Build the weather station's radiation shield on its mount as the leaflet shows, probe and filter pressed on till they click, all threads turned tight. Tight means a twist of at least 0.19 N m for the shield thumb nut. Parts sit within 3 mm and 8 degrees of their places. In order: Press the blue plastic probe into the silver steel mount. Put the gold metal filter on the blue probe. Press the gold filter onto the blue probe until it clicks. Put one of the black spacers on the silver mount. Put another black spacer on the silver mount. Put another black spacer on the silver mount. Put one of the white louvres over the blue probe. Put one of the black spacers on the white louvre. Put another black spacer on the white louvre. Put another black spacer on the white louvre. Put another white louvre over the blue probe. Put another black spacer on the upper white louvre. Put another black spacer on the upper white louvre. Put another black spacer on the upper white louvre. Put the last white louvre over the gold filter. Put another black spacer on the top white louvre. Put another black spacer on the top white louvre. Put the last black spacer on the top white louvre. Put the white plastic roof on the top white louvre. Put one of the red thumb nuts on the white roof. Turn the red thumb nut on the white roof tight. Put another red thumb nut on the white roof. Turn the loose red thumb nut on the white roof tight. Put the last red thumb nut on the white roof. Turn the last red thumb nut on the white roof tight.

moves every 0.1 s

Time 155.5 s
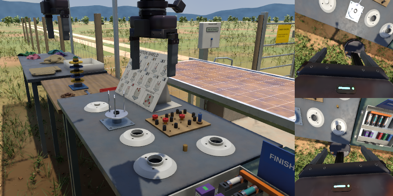C519 R503534394500600500570500429110e509450320 L420520471500600500570500429110e351440441

R500499498 L499499498
R500497499 L499496498
R499490499e500491503 L500490499e504490501
R499481498e500482502 L500482499e504481501
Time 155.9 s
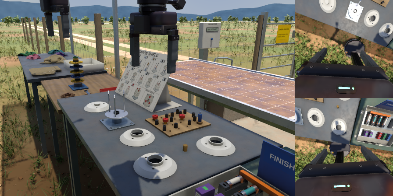C519 R503531394500600500570500429110e509448321 L420517471500600500570500429110e351438441

R500476498e500478502 L499476498e504477501
R500475498e499478502 L499474498e504477500
R499476498e499479503 L500476498e505478500
R499482498e500482503 L500481498e504481502
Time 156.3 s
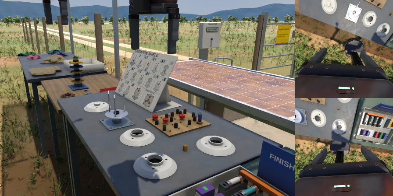C519 R503520394500600500570500429110e508438320 L420506471500600500570500429110e351428440

R500490499e501487504 L500489499e504486503
hold
hold
hold
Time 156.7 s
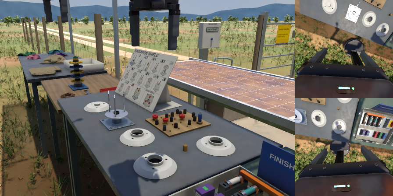C519 R503519394500600500570500429110e509435321 L420505471500600500570500429110e351424441

hold
hold
B501501501
B505503504
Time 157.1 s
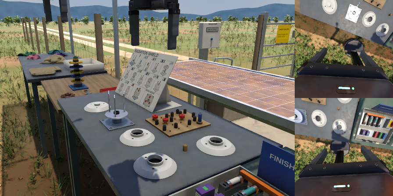C519 R503519394500600500570500429110e509434321 L420505471500600500571500429110e351424441

B512505509
B518508514
B523512519
B528515523
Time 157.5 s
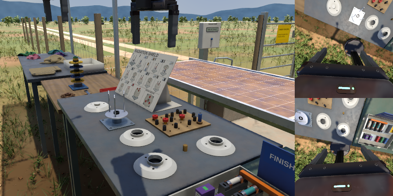C519 R504519408500600500574500433110e512435333 L417505481500600500574500433110e350424447

B533517527
B537519530
B540521532
B542522534
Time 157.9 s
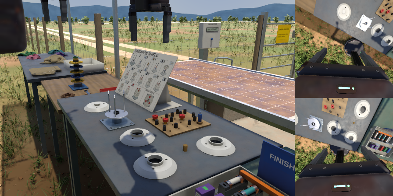C519 R501519437500600500580500440110e516435361 L407505501500600500580500440110e344424460

B544523536
B545524537
B545524538
B545524537
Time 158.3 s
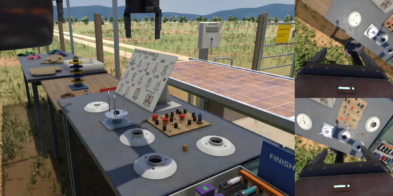C519 R495519471500600500586500450110e519434397 L394505524500600500586500450110e336424475

B544523536
B542522534
B539521532
B536519530
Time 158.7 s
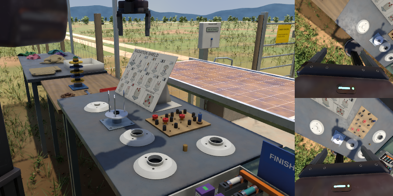C519 R485519501500600500591500459110e517434430 L380505543500600500591500459110e327424488

B532516526
B527514522
B522512518
B517509514
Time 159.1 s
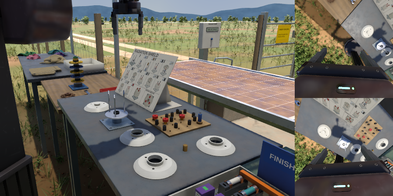C519 R478519519500600500594500465110e514434452 L370505554500600500594500465110e320424496

B511505509
B505502504
hold
hold
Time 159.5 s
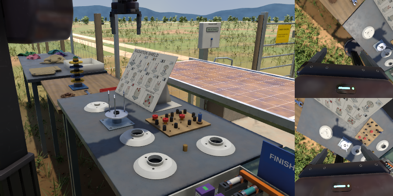C519 R477519521500600500594500466110e514434457 L368505555500600500594500466110e319424498

hold
hold
hold
R507506497500500500460
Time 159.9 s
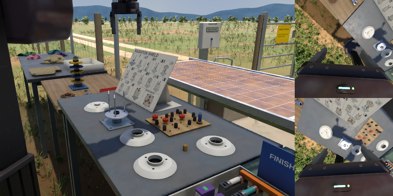C519 R477519521500600500594500466110e513434457 L368505556500600500594500466110e319424499

R517513491500500500460
R529523485500499500460
R540532480
R545537478501499500500e522518480
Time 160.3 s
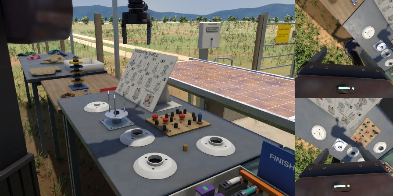C519 R491531515500600500594500467093e521440452 L368505555500600500594500466110e319424499

R546538479501498500460
R545538479500498500460
R545538480500499500462e519528480
R544537480500499500500e517529480
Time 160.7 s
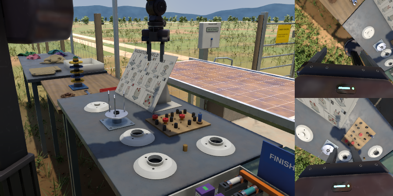C519 R511549506499600500595500469036e530450441 L369505555500600500594500466110e319424499

R544537479500499499500e514530481
R545537479500498499500e512531481
R545537479e510531481
R545538479501499500500e507527483
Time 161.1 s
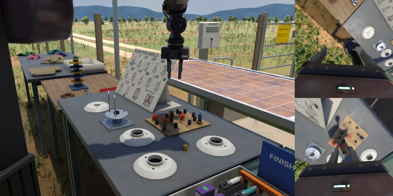C519 R531566497500600500596500471034e536464431 L369505555500600500594500466110e319424499

R544537480501499500500e504523488
R542535481500498499500e503519493
R538533483
R532532485
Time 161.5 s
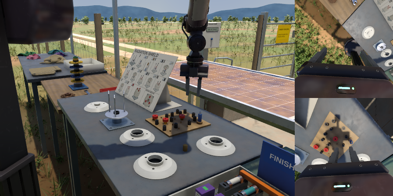C519 R550582489500600499596500473034e537472427 L369505555500600500594500466110e319425499

R526530488500499500500
R516526492
R507521496
R501511498501500499500
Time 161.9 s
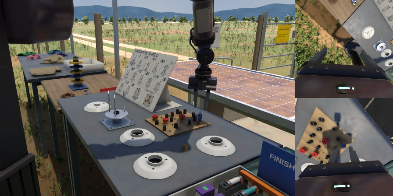C519 R557593486500600499597500474034e537477430 L369505555500600500594500466110e319424499

hold
hold
hold
hold
hold
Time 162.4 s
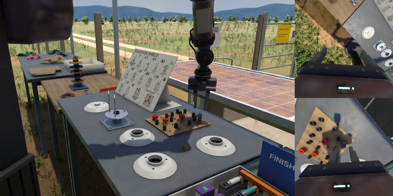C519 R556593486500600500597500474034e537478430 L369505555500600500594500466110e319424499

hold
R499498498
hold
hold
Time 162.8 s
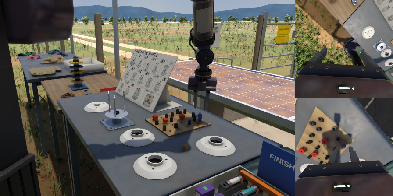C519 R556593486500600500597500474034e537478429 L369505555500600500594500466110e319424499

hold
R499505499
R498511499
R498514499
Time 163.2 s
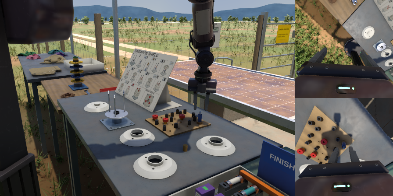C519 R556596486500600500597500474034e537479430 L369505555500600500594500466110e319424499

R499515499
R499514499
R499511499500500500466
R499507499
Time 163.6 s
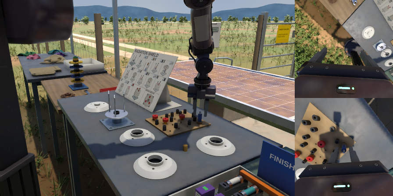C519 R556602486500600500597500474034e536482433 L369505555500600500594500466110e319424499

hold
R499500499
hold
hold
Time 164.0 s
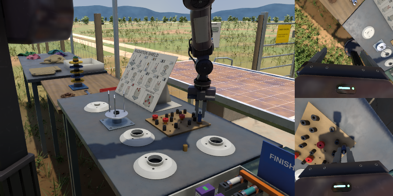C519 R556603486500600500597500474015e536483434 L369505555500600500594500466110e319424499

hold
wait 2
R499489499
R498478499
R495468499500499500500
